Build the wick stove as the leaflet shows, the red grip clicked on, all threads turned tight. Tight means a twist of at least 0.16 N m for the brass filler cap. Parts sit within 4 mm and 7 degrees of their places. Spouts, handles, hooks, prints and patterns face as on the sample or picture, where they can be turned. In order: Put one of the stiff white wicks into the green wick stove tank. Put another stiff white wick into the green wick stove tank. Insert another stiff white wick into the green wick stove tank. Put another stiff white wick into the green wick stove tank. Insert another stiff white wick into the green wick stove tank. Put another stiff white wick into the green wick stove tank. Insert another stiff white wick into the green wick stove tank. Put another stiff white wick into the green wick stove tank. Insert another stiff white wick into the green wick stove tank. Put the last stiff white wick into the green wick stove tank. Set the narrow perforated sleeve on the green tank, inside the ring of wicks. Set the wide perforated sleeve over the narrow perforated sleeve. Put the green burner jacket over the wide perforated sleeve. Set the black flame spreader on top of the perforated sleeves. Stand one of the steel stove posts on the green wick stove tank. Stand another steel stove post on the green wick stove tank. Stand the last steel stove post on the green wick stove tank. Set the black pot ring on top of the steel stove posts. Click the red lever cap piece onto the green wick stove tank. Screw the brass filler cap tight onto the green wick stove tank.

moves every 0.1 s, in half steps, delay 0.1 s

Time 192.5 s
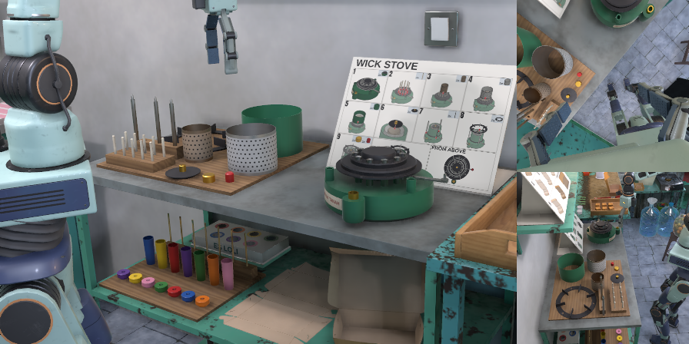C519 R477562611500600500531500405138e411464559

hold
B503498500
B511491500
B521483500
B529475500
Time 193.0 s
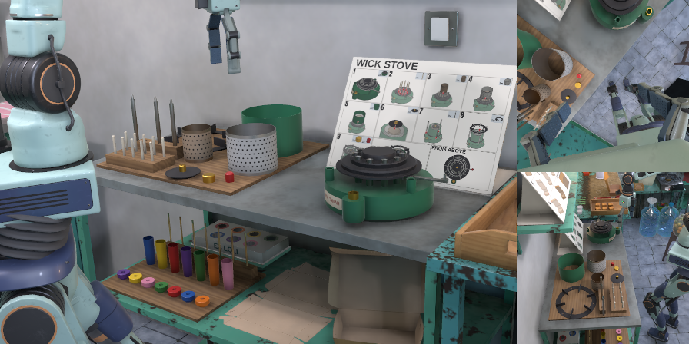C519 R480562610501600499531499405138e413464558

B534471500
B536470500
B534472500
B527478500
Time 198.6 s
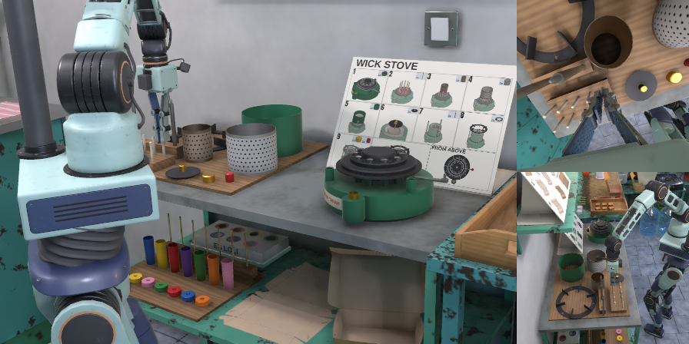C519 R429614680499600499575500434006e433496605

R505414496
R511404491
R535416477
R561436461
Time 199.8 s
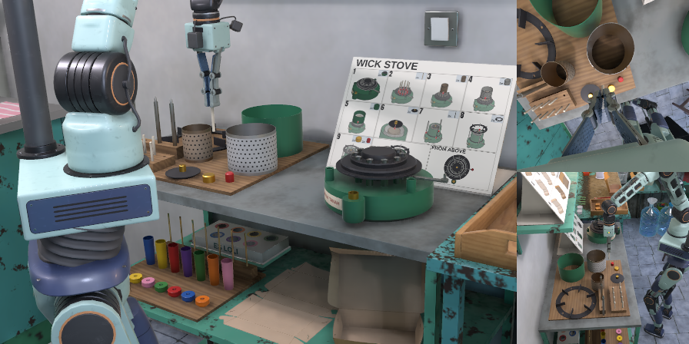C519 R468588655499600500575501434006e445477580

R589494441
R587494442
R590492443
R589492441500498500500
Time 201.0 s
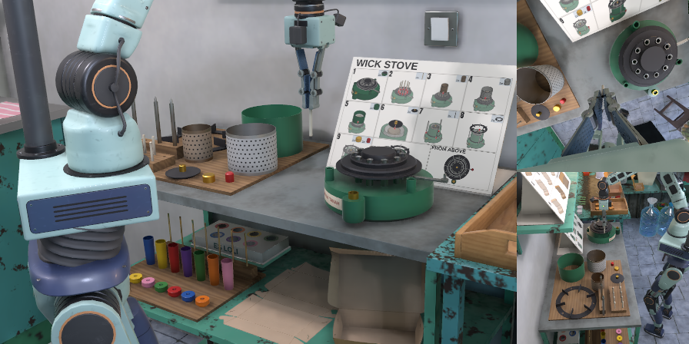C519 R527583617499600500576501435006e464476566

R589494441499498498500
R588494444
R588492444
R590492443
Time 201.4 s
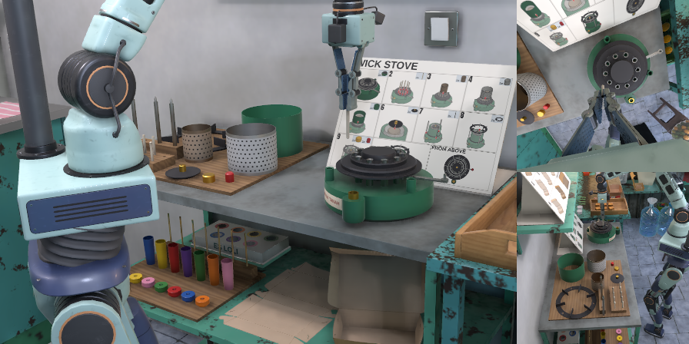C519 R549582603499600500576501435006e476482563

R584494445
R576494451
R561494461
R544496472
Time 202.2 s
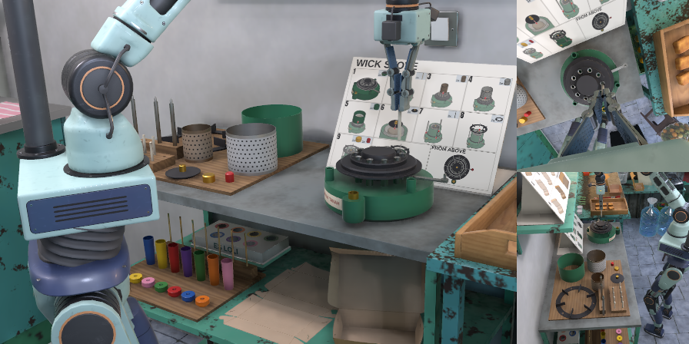C519 R568580590499600500576500435006e488490559

hold
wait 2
R500500503
hold
hold
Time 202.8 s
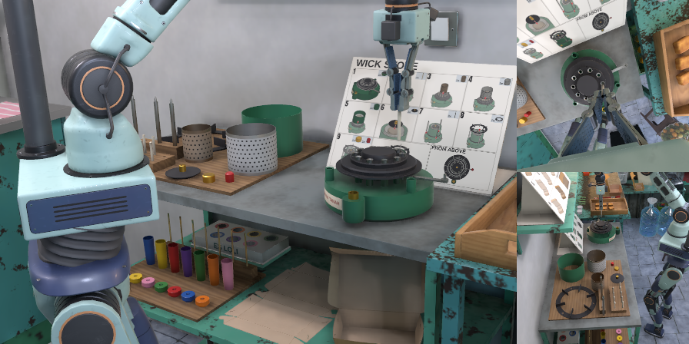C519 R568580591499600500576500435006e488490560

hold
R495520497502498499500
R493538495
R495540497500504500500
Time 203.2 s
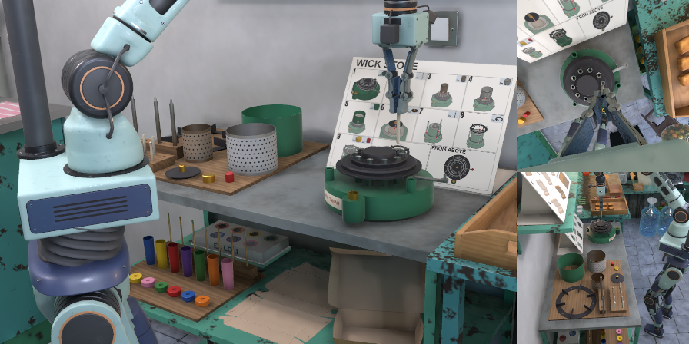C519 R567584590500600501577501436006e488490559

R499532498500510500500
R500524500500518500500
R500516500500528500500
R500510500500534500500
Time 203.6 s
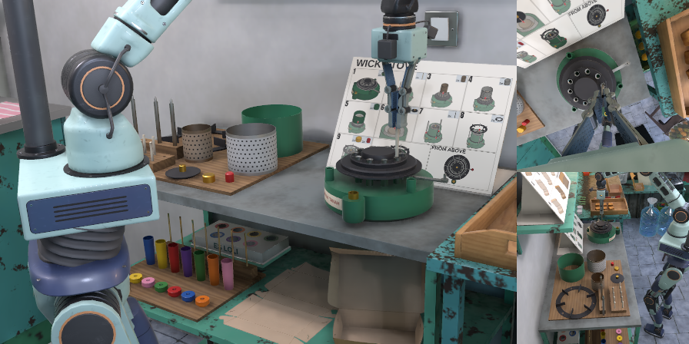C519 R567590590500600501570501428006e489491560

R502508499500536500500
R500512500500534500500
R500518500500532500500
R500528500500520500500
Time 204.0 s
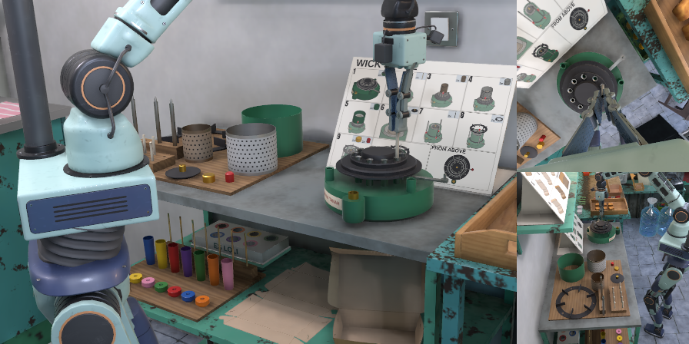C519 R567592590500600501549501413006e489491562

R500536500
R500542500
R500542500e506514511
R500534500
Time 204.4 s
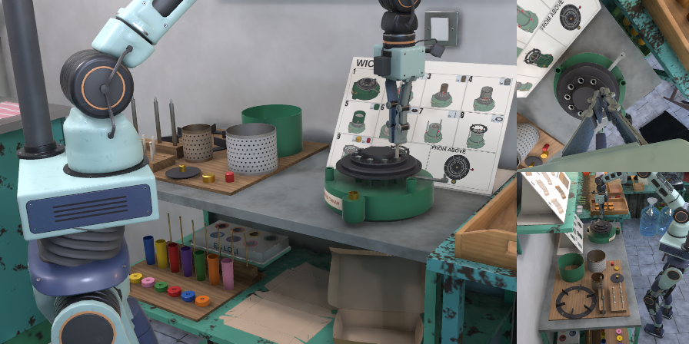C519 R567599590500600501543501410006e490493563

R500526500
R500520500
R500518500
hold
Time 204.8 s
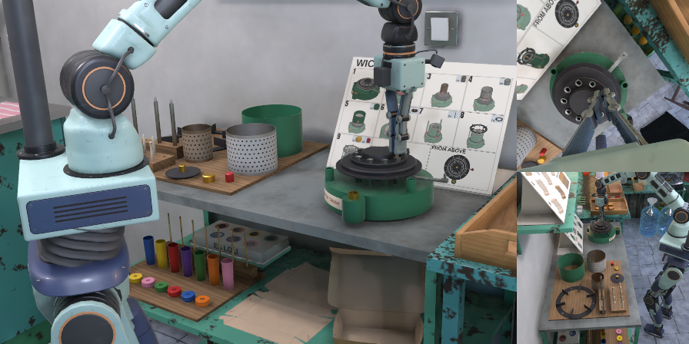C519 R567604590500600501543501410006e491496565

hold
R500504500500498500511
R500502500
hold
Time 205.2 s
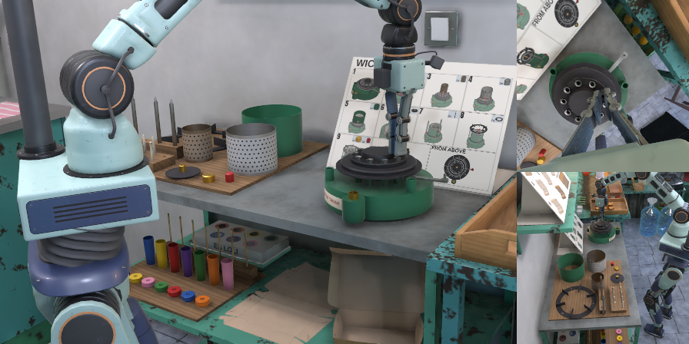C519 R567604590500600501544501410013e491496565

R498492501
R498468501
R494440502
R474426513500498500500
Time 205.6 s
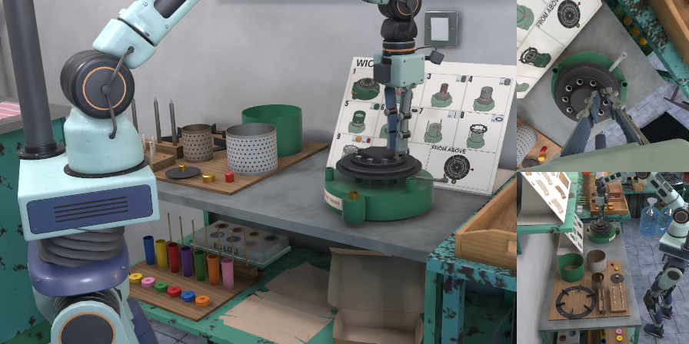C519 R567597590500600501544501410017e489493564

R449432529500496500500
R426462542500492500500
R411492552500490500500
R405510554498490501500
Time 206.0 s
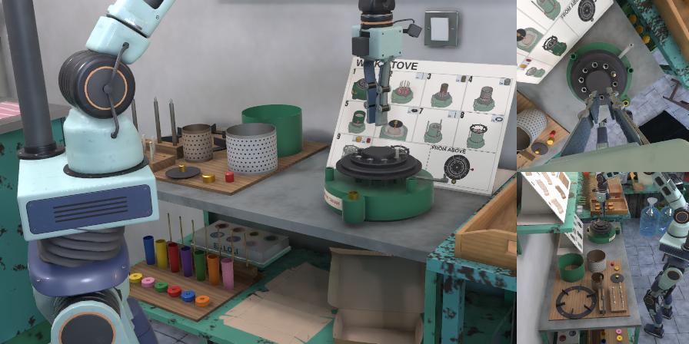C519 R555588597500600501548500412017e481485564

R406512553498490501500
R406514553500490503500
R406514553501490502500
R403514555501490502500
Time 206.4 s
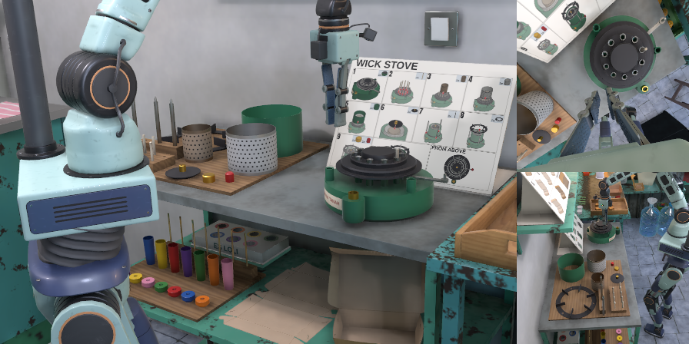C519 R532591610500600500555500417017e467478566

R403512555500490500500
R406512553498490501500
R405514554500490503500
R406514553501490502500
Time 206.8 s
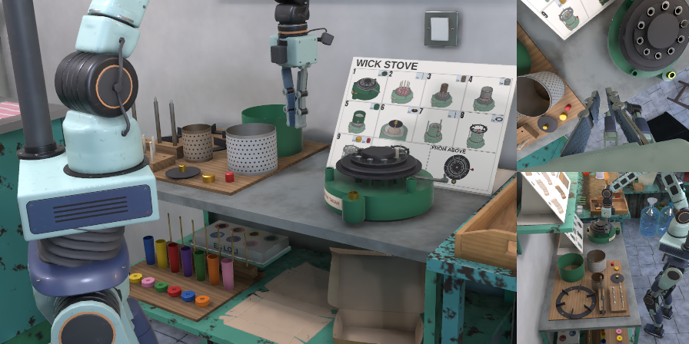C519 R511594621500600500561500421017e459475568

R408512554500490500500
R405512554500490500500
R409514553500490500500
R405514554501490502500
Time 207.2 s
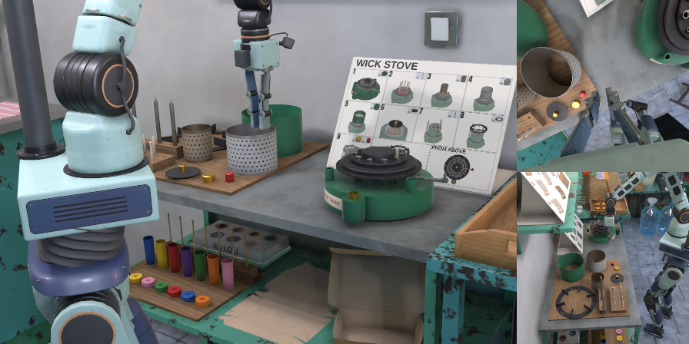C519 R493596631501600500566500425017e453474571

R405512554500490503500
R405512554501490502500
R409514553500490500500
R409512553500490500500
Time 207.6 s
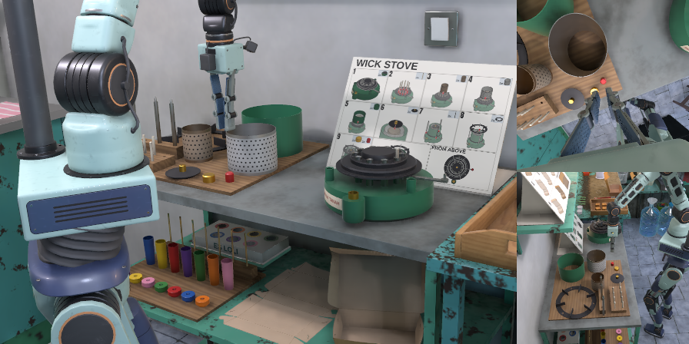C519 R472599643500600500572500430017e448475576

R406512556501490502500
R408512554501490502500
R406512556500490500500e465518539
R405514554500490500500e460520540
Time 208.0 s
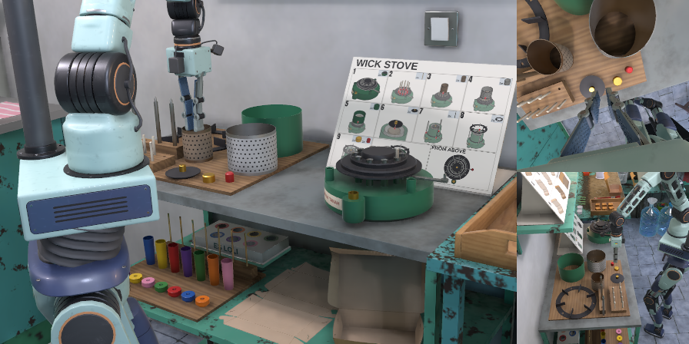C519 R452602654500600500577500436017e442478583

R405514554501490502500
R412512551501492502500
R421510546500492500500
R432508537500492500500
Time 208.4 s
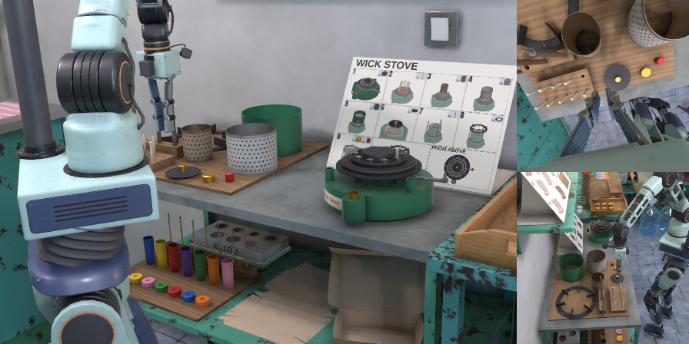C519 R432605666500600499581500441017e434483592

R453506528
R476502515503498500500
hold
R500500500
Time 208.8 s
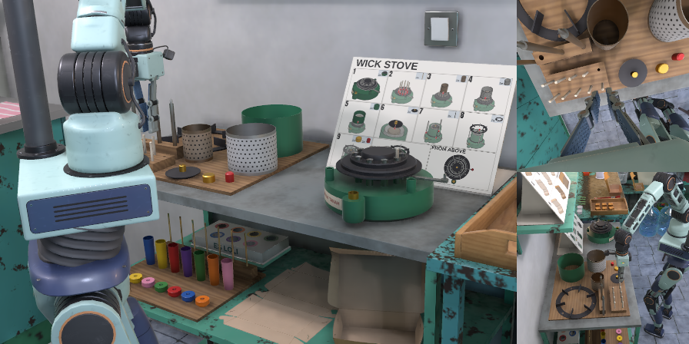C519 R422606670500600500583500444017e429487597

hold
hold
hold
R500522500
R500542500500500503500
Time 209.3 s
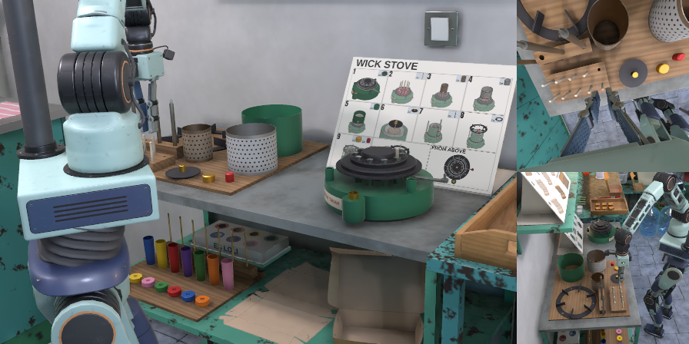C519 R423606670500600500583500444017e429487596

R500548500
R501538502
R500522500
R500508500
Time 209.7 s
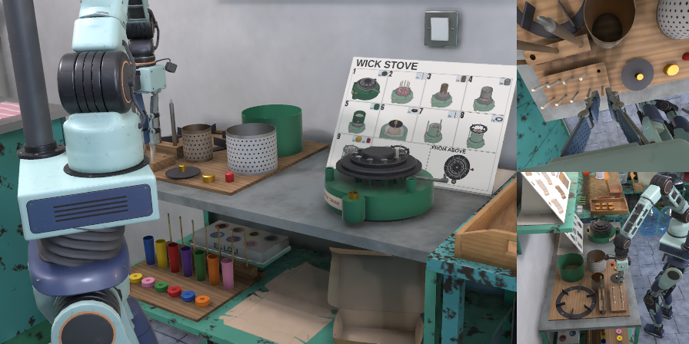C519 R423615670499600500583501444017e430491601

hold
R500500500500500500483
hold
hold
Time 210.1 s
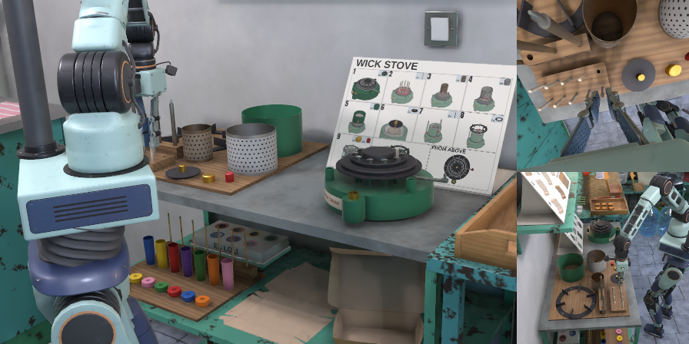C519 R423616671499600500583501444011e430491601

hold
hold
hold
R500494500
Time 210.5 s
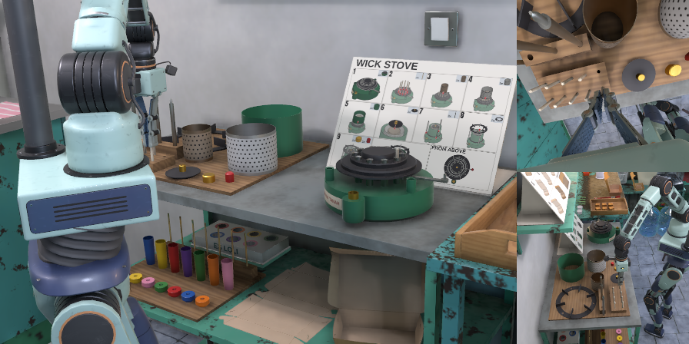C519 R423616671499600500583501444006e430491601

R500470500
R502440499
R505412496
R512404493
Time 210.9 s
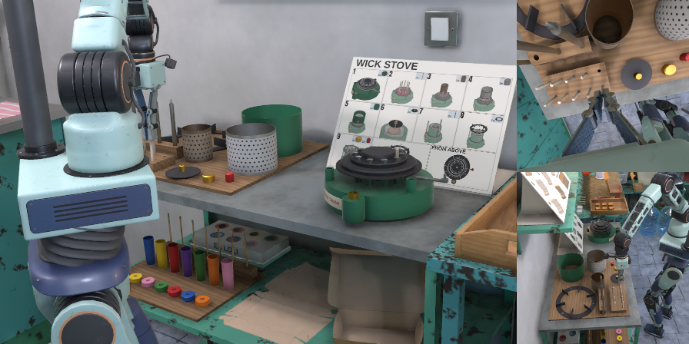C519 R423609671499600500583501444005e430488598

R537416483
R564438468
R584464458
R592484451
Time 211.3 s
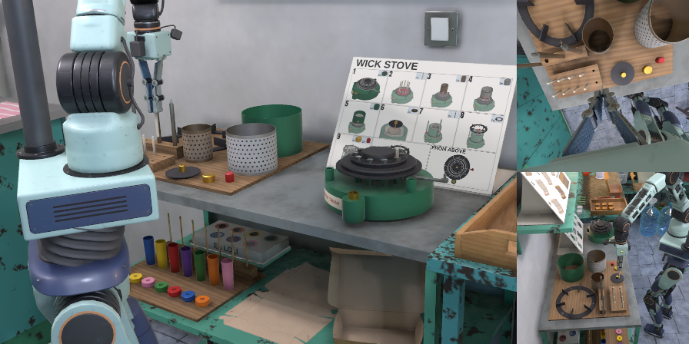C519 R433590666499600500583501444005e435479585

R593494450
R596494450
R598494449
R596494450
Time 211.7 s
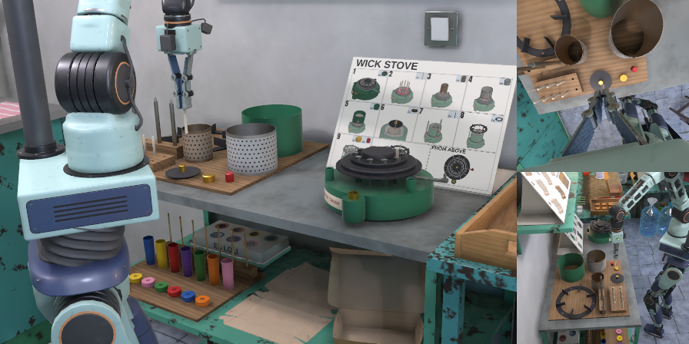C519 R454589655499600500583501444005e442475578

R595494452499498498500
R595494452
R597494452
R595494452
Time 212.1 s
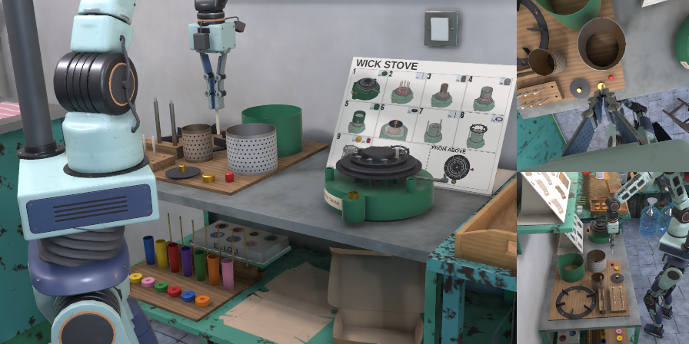C519 R475587645499600500583501445005e448473572

R596494450
R595492452
R593494453
R593494453
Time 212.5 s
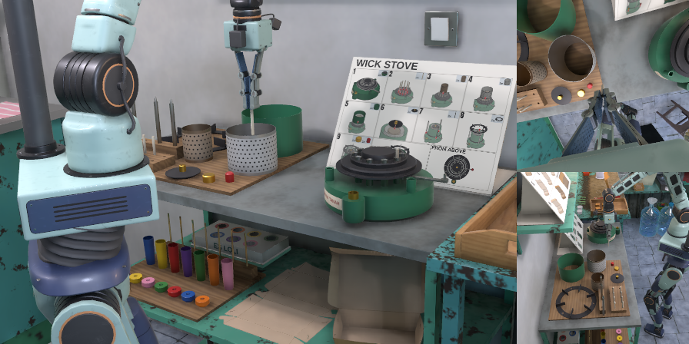C519 R496586634499600500583501445005e454473569

R596494450
R595492452
R595494452500498500500
R595494452
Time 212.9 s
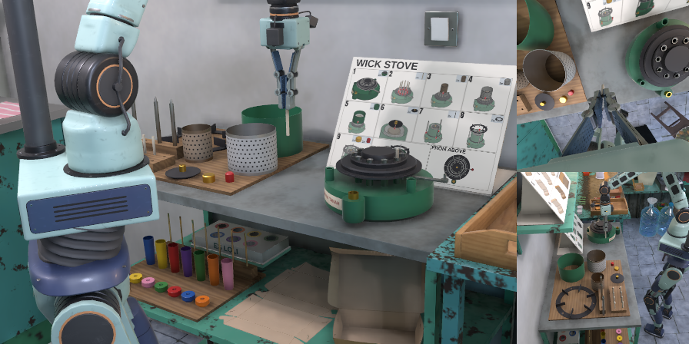C519 R514584625499600500583501445005e460475567

R596494450
R596494450
R593494453
R594492454
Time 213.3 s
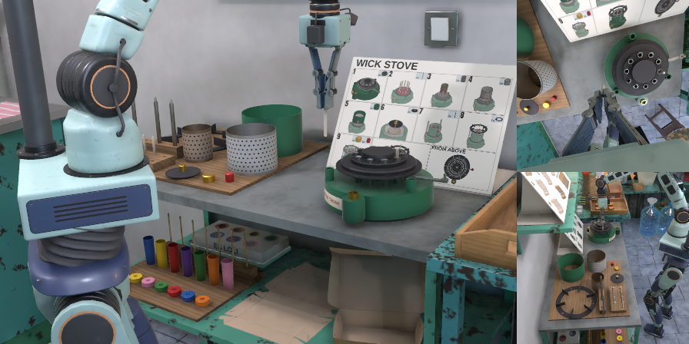C519 R535583615498600500584502446005e470479566

R596492453
R595494452
R592494454
R582494459500498497500
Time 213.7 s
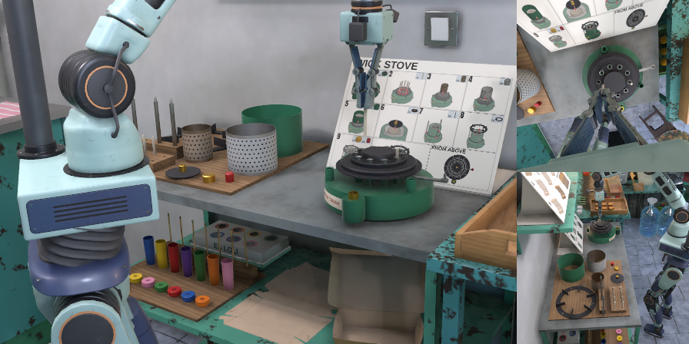C519 R555582604498600500584502445005e481486564

R566496467
R549496475
R526498487
hold
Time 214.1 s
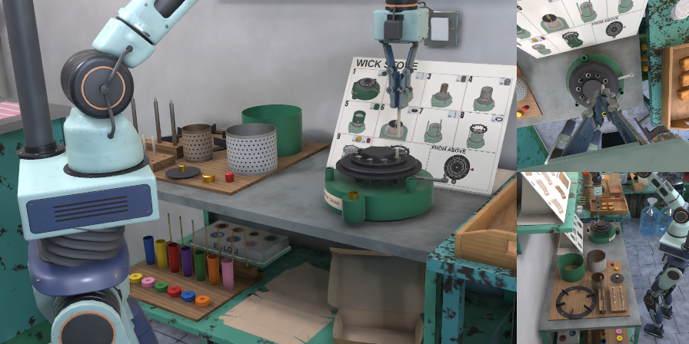C519 R570581597499600501584501446005e491494563

hold
hold
R498520501498500501500
R498538501498502501500
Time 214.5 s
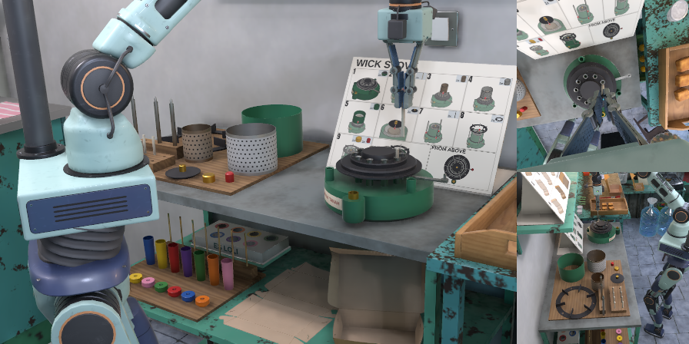C519 R571581596499600500584501446005e491494563

R500542503498504501500
R500530500500508500500
R500522500502520499500
R500516500500530500500
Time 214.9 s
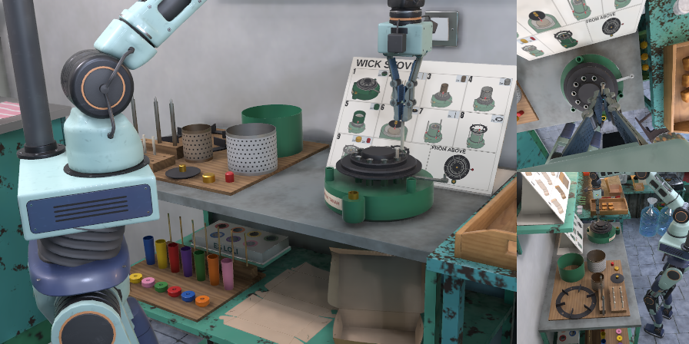C519 R571589596499600500581501442005e493497564

R500510500500534500500
R500508500500534500500e496502514
R500512500500534500500
R500520500500532500500
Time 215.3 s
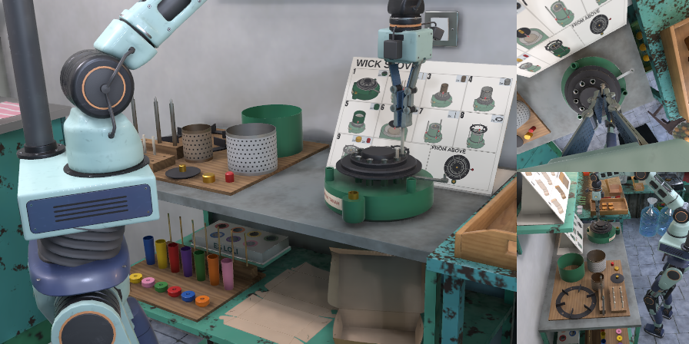C519 R571591596499600500564501423005e492497566

R500528500500520500500
R500536500
R500542500
R500544500
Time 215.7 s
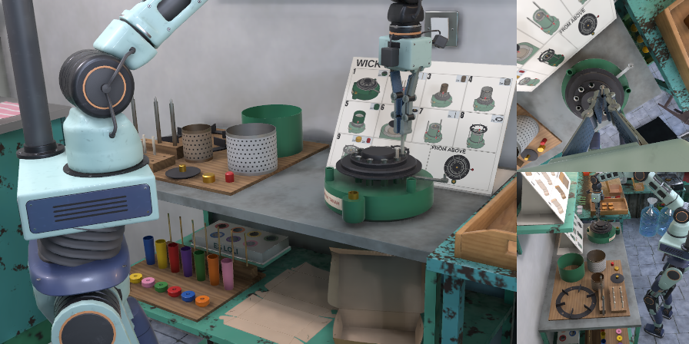C519 R571596596499600500554501416005e493499567

R500536500
R500526500
R500522500
R500518500
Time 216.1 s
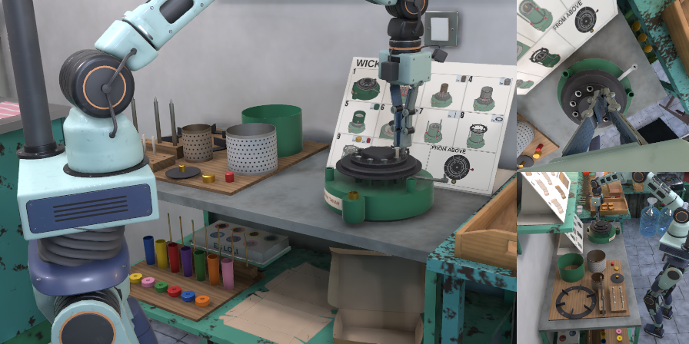C519 R571603596499600500554501416005e494501568

R500512500
R500508500
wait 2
R500506500500498500511
R500504500
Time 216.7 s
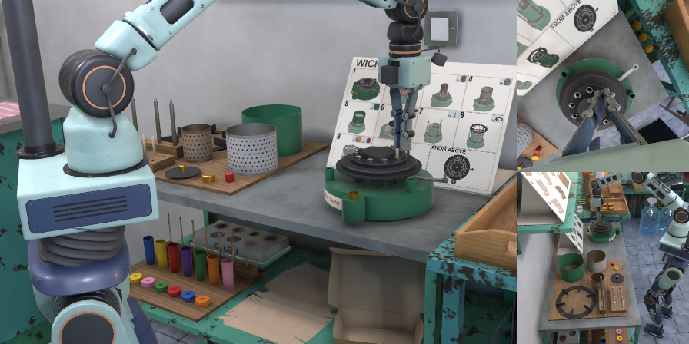C519 R571604596499600500554501416005e494501568

hold
R500494500
R498468501
R494440505
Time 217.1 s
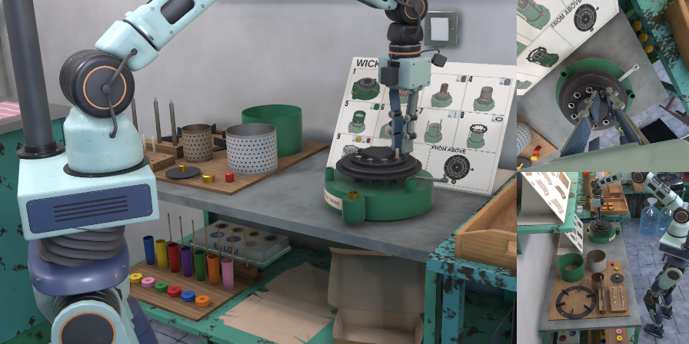C519 R571603596499600500555501416017e494500568

R465442521500498500500
R433462539500496500500
R412486553500494500500
R406500558500492500500
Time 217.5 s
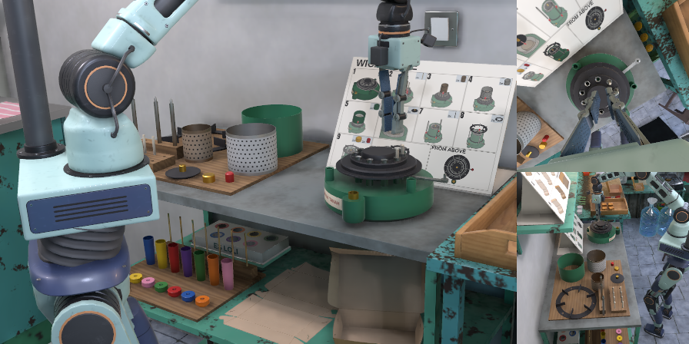C519 R561593602499600500556501417017e484491569

R403510558498492501500
R403510558500492503500
R404510557501492502500
R403510558501492502500
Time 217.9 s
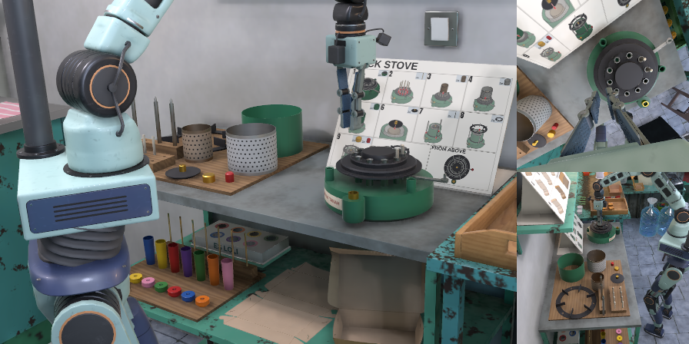C519 R543594613499600500561501420017e476485571

R404508557498494501500
R406508558498494501500
R407510557500492500500
R406510558501492502500
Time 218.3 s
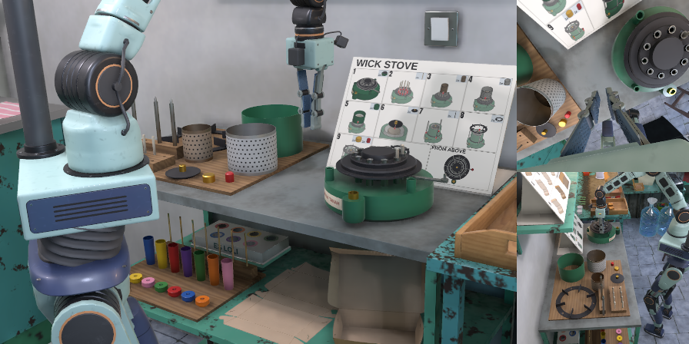C519 R522596626499600500565500424017e466481574

R403510558501492502500
R407508557500494500500
R404508557500494500500
R401510559500492500500
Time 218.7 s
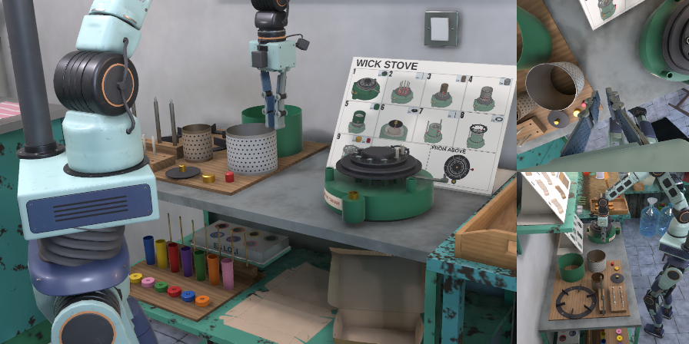C519 R499598639499600500569500428017e456479579

R406510558501492502500
R406510558501492502500
R406508558500492500500e461510531
R406508558500492500500e460514533
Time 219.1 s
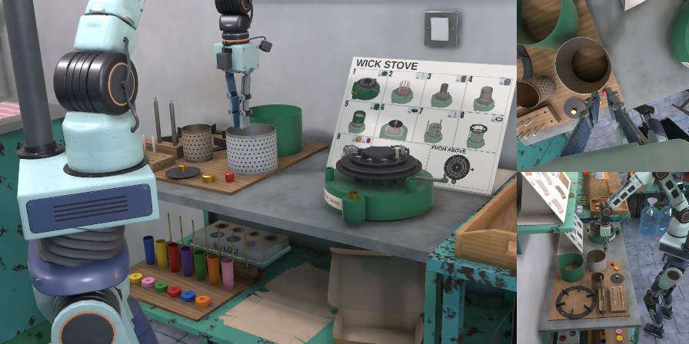C519 R480600650499600500573501432017e450480584

R406510558500494500500
R406510558501494502500
R403508558501492502500
R404508557500492500500
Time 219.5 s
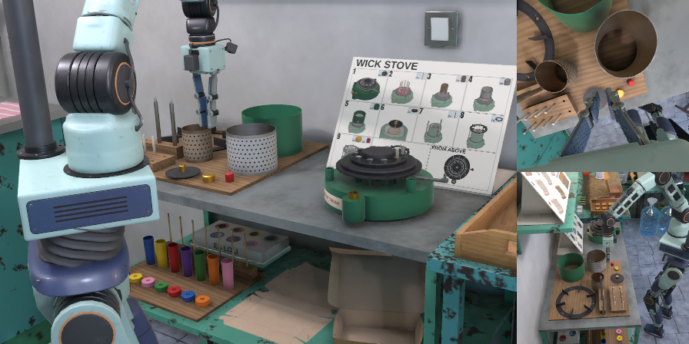C519 R459602663499600499576500435017e442484591

R407510557500492500500
R404510560501492502500
R409508556501492502500
R418506551502494499500
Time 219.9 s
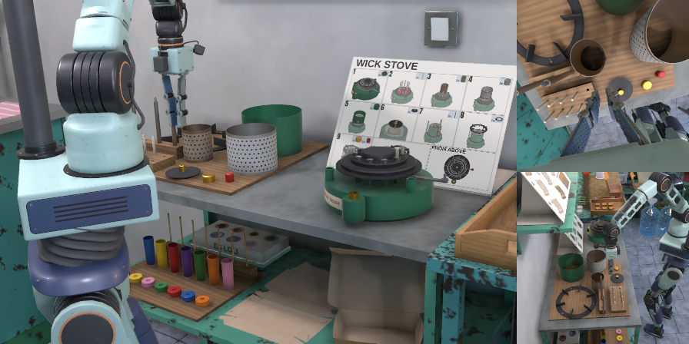C519 R438604675499600499580500440017e434490599

R432506543502496499500
R448506532501496502500
R474502516
R493500503
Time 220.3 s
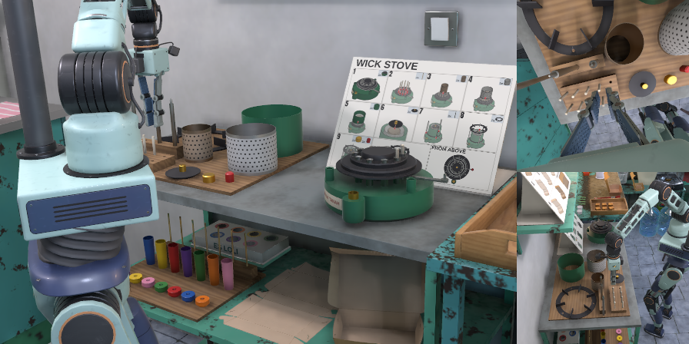C519 R422606685499600499582500443017e427497605

hold
hold
R500522500
R500544500502500499500
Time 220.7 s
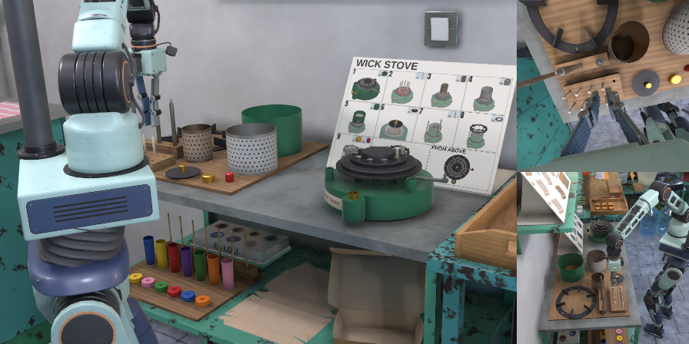C519 R422606685499600500582501443017e427497605

R500550500
R500540500
R502524499
hold
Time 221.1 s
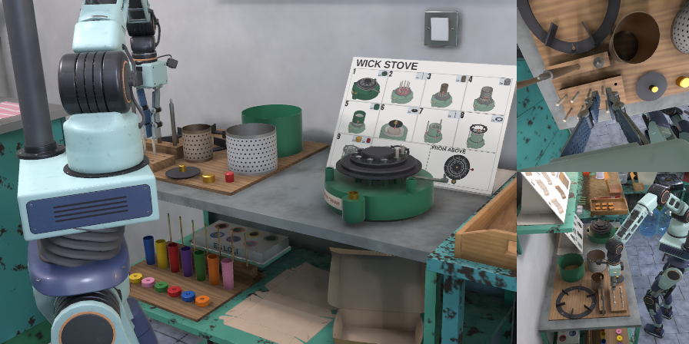C519 R422615685499600500582501443017e427500608

hold
R500498500500500500483
hold
hold
